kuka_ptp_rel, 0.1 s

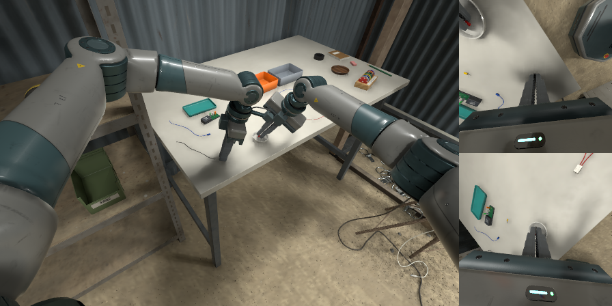R joints 75 5 -79 52 -95 61 -122, 793 99 25, 18 47 -87, -21 -84 -50, 4. L joints 92 25 -110 84 90 -86 -11, 652 201 16, -9 24 -97, -94 -34 0, 6. Torso joints 660. Camera 135 24 587, 67 20 -71, 29 -96 0

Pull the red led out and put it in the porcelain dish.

R: PTP_REL {A1 0.00, A2 0.17, A3 -0.03, A4 0.32, A5 -0.05, A6 0.01, A7 0.18}
R: GRIP(0.0)
L: GRIP(0.0)
